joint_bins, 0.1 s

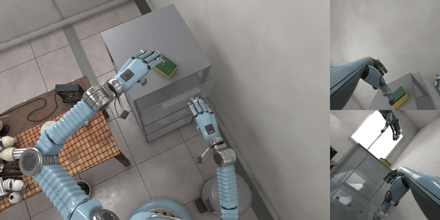R joints 27 13 -14 101 43 -39 -24, 613 33 795, 35 32 -88, 66 58 48, 108, tips 16 23 126, 25 155 127, 6 155 128, -11 156 122, -28 156 103. L joints 40 76 -10 110 72 -40 14, 637 234 1043, 37 -17 -91, -82 40 -41, 84, tips 16 -39 127, 25 -139 127, 6 -139 127, -11 -140 122, -27 -143 106. Torso joints 287. Camera 229 39 1899, 31 11 -94, 32 -95 0

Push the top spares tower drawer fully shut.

134 127 125 121 126 131 131 255 128 128 128 128 128 128 128 128 128 128 128 128 128 128 128 128 128 128 128 128 128 128 198 128 128 128 128 128 128 128 128 128 128 128 128 128 128 128 128
